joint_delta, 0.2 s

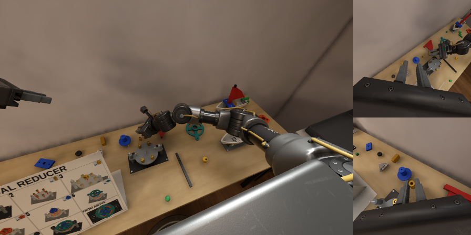R joints 52 23 -69 94 -35 -35 -109, 599 0 124, 51 56 -65, 75 -66 1, 15. L joints 95 52 -69 103 -74 6 -84, 598 251 415, 41 -49 -77, -77 -64 0, 23. Torso joints 818. Base. Camera 124 -28 711, 62 -23 -75, -35 -94 0

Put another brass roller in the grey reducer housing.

R515511495569434543512485 L500500500500500500500500 B500500500
